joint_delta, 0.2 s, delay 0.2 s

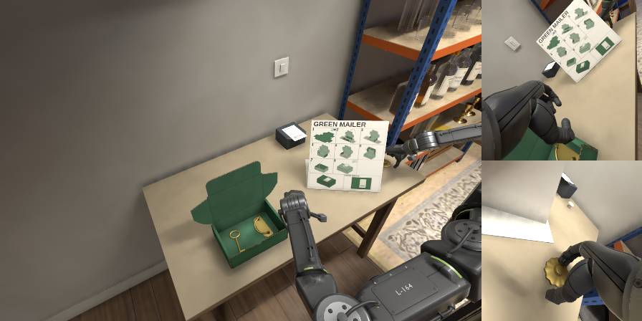R joints 22 78 -54 118 28 -43 61, 434 -337 798, 1 0 -100, 100 1 1, 53, tips 12 7 104, 20 72 105, 5 73 106, -8 34 56, -18 32 50. L joints 67 80 -77 117 96 -40 -20, 464 257 940, 8 -10 -99, -64 76 -13, 15, tips 14 -20 90, 14 -59 92, 5 -36 62, -9 -34 55, -18 -33 50. Torso joints 712. Base. Camera 136 691 1672, 61 -41 -68, -62 -78 -8

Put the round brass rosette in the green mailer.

R500499499497504500496498t500500500i500500500m500496500r500500500l500500500 L500499500500499499501499t500500500i500500500m500500500l500500500 B484503500
